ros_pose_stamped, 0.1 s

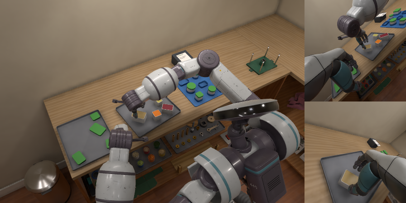R 679 214 87, 0 0 -100, 63 -77 0, 62, tips 21 17 153, 33 99 155, 9 100 155. L 461 416 195, 0 1 -100, -96 29 0, 49, tips 21 -23 154, 34 -92 154, 9 -93 155. Base. Camera -148 640 1248, 55 -35 -76, -55 -84 -1
right_pose: {position: {x: 0.6793, y: 0.2137, z: 0.0867}, orientation: {x: -0.941, y: -0.337, z: 0.001, w: 0.002}}
right_gripper: {position: 0.0617}
right_thumb: {thumb_x: 0.0215, thumb_y: 0.0172, thumb_z: 0.1531}
right_index: {index_x: 0.0334, index_y: 0.0990, index_z: 0.1547}
right_middle: {middle_x: 0.0088, middle_y: 0.0997, middle_z: 0.1549}
left_pose: {position: {x: 0.4607, y: 0.4156, z: 0.1952}, orientation: {x: -0.596, y: 0.803, z: 0.001, w: 0.003}}
left_gripper: {position: 0.0491}
left_thumb: {thumb_x: 0.0211, thumb_y: -0.0232, thumb_z: 0.1536}
left_index: {index_x: 0.0342, index_y: -0.0922, index_z: 0.1544}
left_middle: {middle_x: 0.0092, middle_y: -0.0931, middle_z: 0.1546}
base: {forward: 0.0000, left: 0.0000, turn_left: 0.000}

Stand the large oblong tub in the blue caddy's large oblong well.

right_pose: {position: {x: 0.6788, y: 0.2146, z: 0.0807}, orientation: {x: -0.942, y: -0.337, z: 0.002, w: 0.002}}
right_thumb: {thumb_x: 0.0216, thumb_y: 0.0170, thumb_z: 0.1531}
right_index: {index_x: 0.0333, index_y: 0.0997, index_z: 0.1547}
left_pose: {position: {x: 0.4610, y: 0.4157, z: 0.1951}, orientation: {x: -0.596, y: 0.803, z: 0.001, w: 0.003}}
left_gripper: {position: 0.0490}
left_middle: {middle_x: 0.0091, middle_y: -0.0930, middle_z: 0.1547}
base: {forward: 0.0000, left: -0.0001, turn_left: 0.000}
